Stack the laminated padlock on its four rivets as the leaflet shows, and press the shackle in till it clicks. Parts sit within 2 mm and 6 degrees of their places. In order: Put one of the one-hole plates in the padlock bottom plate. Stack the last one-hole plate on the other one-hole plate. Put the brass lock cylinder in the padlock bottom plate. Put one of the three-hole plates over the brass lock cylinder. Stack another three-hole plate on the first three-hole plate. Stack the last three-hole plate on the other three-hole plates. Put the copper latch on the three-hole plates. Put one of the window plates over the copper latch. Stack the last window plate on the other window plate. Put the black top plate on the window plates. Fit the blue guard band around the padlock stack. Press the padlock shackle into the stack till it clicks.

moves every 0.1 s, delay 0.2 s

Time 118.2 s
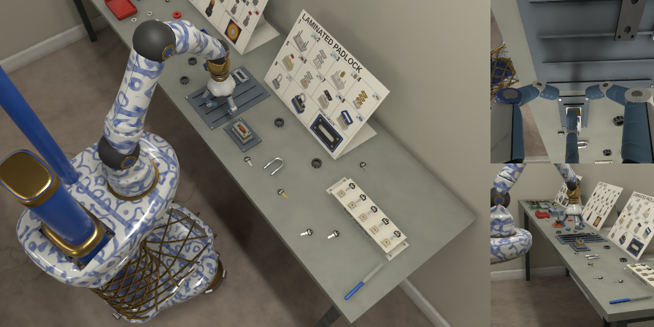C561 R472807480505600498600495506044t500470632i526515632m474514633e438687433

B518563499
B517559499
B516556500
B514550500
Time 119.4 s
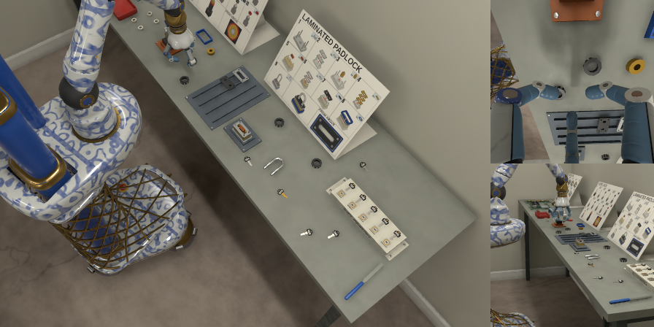C561 R437807528505600498600495505044t500470632i526515632m474514633e404687481

hold
hold
R504499499t500499500i501501500m499501500
R511498498
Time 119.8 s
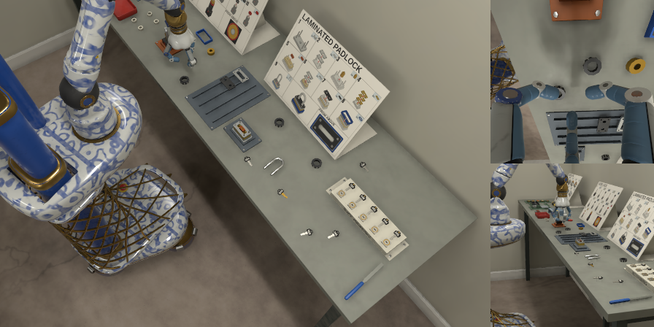C561 R437807528505600498600495505044t500470632i526515632m474514633e404687481

R526498495500499501500
R540499492501499501500
R550500490501499501500
R554501488501499502500
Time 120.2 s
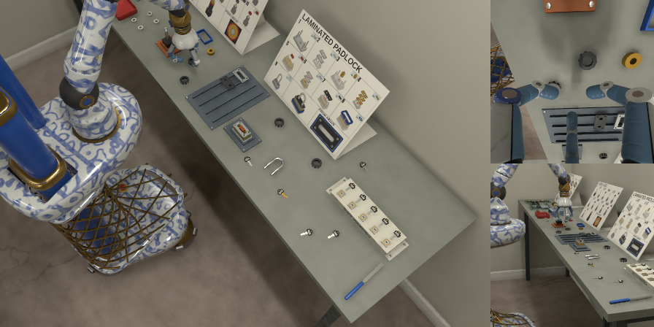C561 R443806527504600498600496506046t500470632i527515633m473515633e406688481

R556501488501499502500
R556501488501499501500
R554504489501499500500
R550507489501499500500
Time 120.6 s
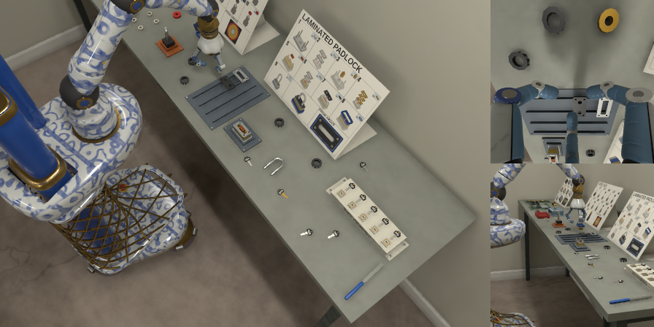C561 R466806522501600499600499508046t500470632i527516633m473515633e419695478

R537512492501499500500
R523516495500499500500
R511512498
R504506500
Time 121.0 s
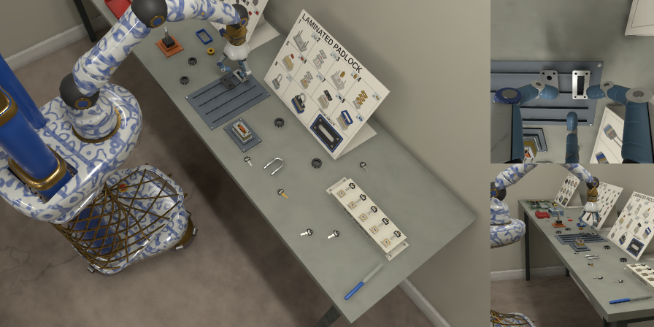C561 R487809518499600500600501509046t500470632i527516633m473515633e431706477

R500502500
hold
hold
hold
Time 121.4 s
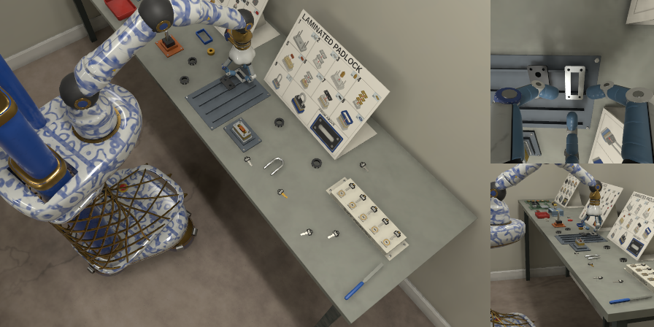C561 R490812517500600500600500510046t500470632i527516633m473515633e433709478

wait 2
R501503501
R503507501501500500500
R503512501
R501515501
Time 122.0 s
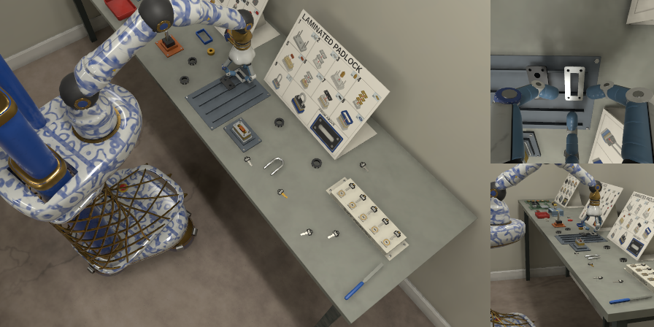C561 R490813518500600500600500510046t500470632i527516633m473515633e433709478

R500512500
R500507500
hold
hold
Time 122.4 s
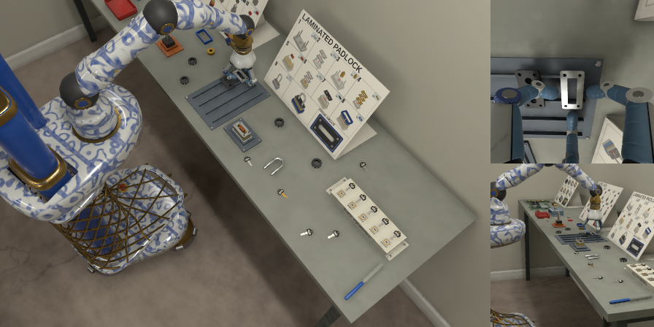C561 R491819518500600501600500510046t500470632i527516633m473515633e435712478

Rt500501500i498499500m503499500
Rt500506500i493496500m505498500
Rt500509500i491495500m504497500
Rt500505500i496498500m504497500
Rt500499500i500500499m504497500
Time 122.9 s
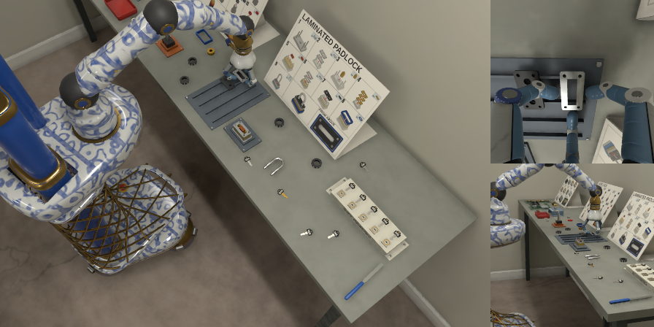C561 R490819518500600501600500510042t500471632i525514633m475515633e435713479

Rt500499499i498498499m501500499
Rt500502499i495496498m503499498
Rt500502499i496497498m502499498
hold
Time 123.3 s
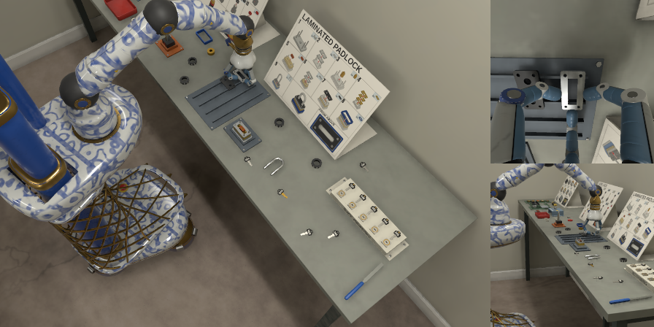C561 R491819518500600501600500510035t500474633i522513633m479512633e435713479

Rm501499500
hold
hold
R500495500e500498496
R500489498
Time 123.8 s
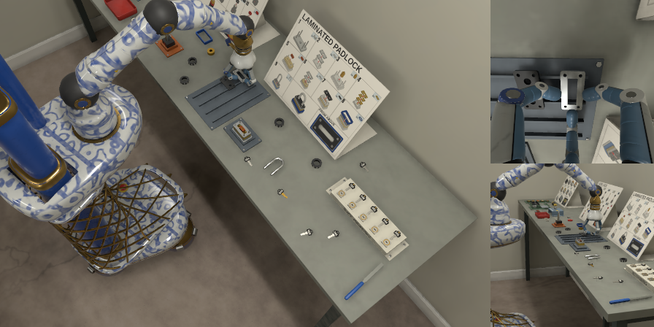C561 R490819518500600501600500510034t500474632i521513633m479512632e435713479

R501477489
R501469478
R500473462t500503499m502499499
R500482450i497497499
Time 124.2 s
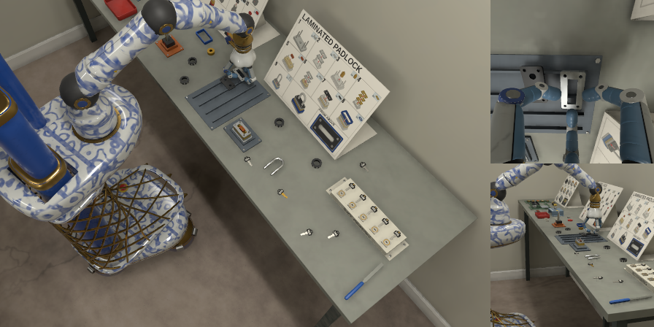C561 R491814516500600501600500510034t500474633i521513632m479511632e434710476

R500490444
R500496443t500503498
R500499443
R500500442
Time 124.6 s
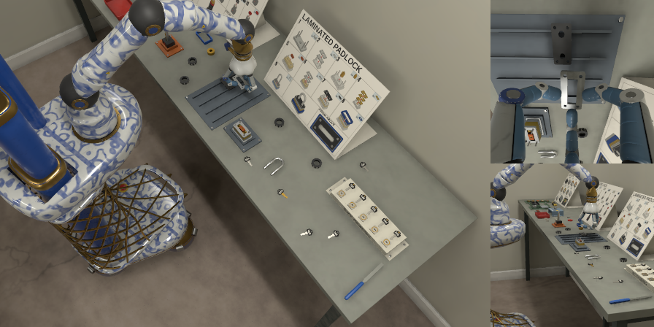C561 R491805493501600501600499510033t500474633i520513633m480511632e429699462

R500500443500501501500
R501499445
R500500451
R500500461e498499479
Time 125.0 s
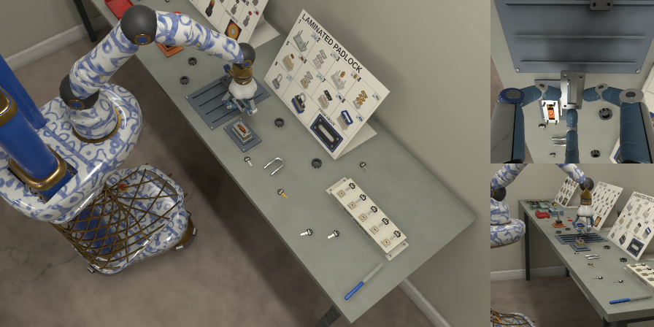C561 R491806471500600501600500509033t500474633i521513633m480511632e427697453

R500500476
R500501489
R500504498
R500505500
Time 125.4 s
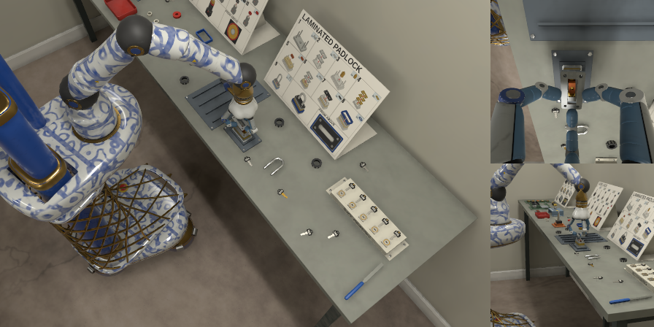C561 R492806454500600501600500509033t500474633i521513633m480511632e427697444

hold
R500501500
hold
Ri498496498
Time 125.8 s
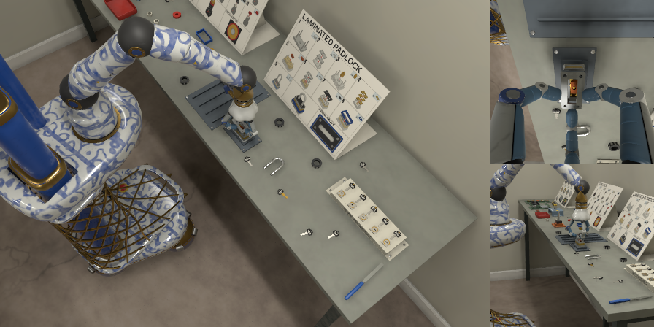C561 R492807454500600500600500509033t500474633i521513633m480511632e427697444

hold
hold
hold
R501499500499499499500
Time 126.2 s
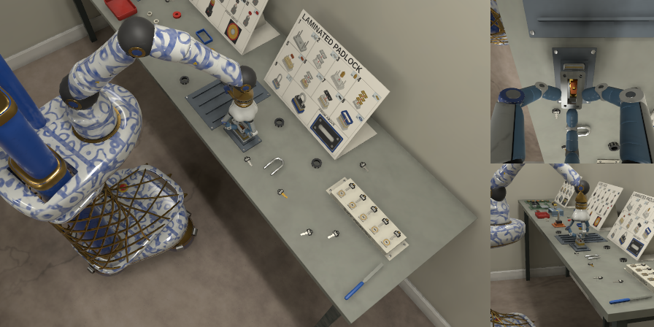C561 R492807454500600500600500509033t500474633i521512633m480511632e427697444

R502499499498498499500
R502502499497497499500
R503505499497497499500
R502507500497498499500
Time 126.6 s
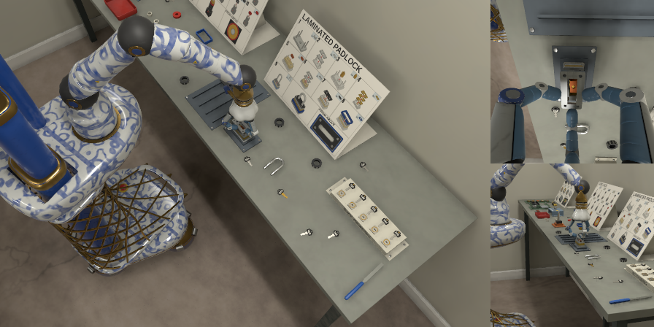C561 R492808453501600498599499512033t500474633i521512632m480511632e428697445

R500507500
R499506500
R500504499
hold
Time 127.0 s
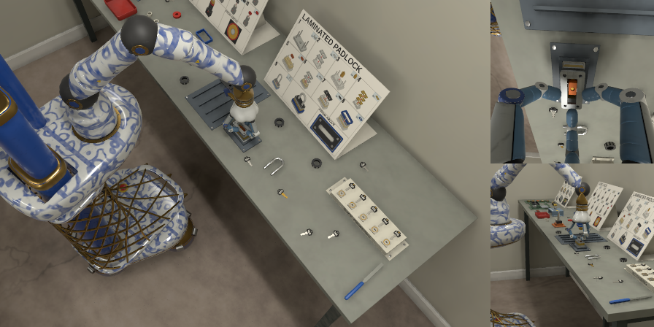C561 R493810453502600495599499513033t500474633i521512632m480511632e429698447

R500501500
hold
hold
hold
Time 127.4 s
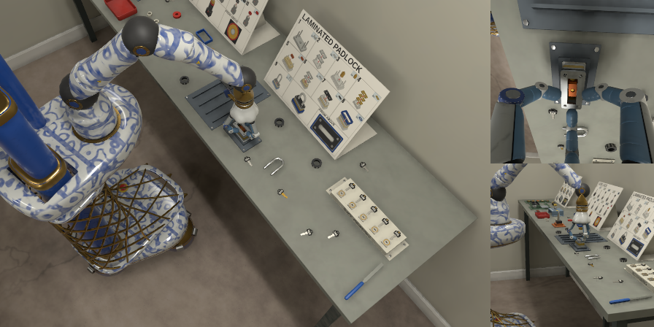C561 R493811453502600495599499513033t500474633i521512632m480511632e429699447

R499500500
R499502500
R499503500
R498503500
R498502500
hold
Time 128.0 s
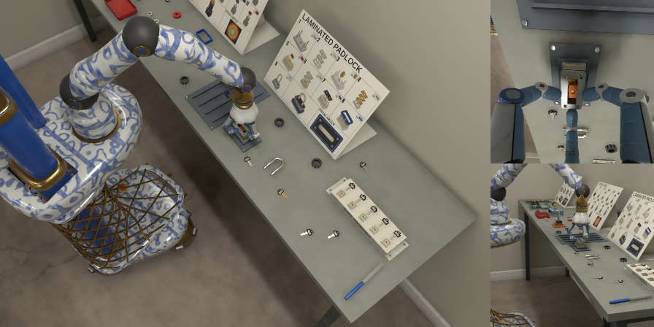C561 R493812453502600495599499513033t500474632i521512632m480511632e430699447

hold
Rt500502499i499498499m500499499
Rt500499500i499500500m500499500
Ri501500500m499500500
Rt500498500i502500500m499501500
Rt500497500i503501500m498502500
Rt500496500i504501500m497502500
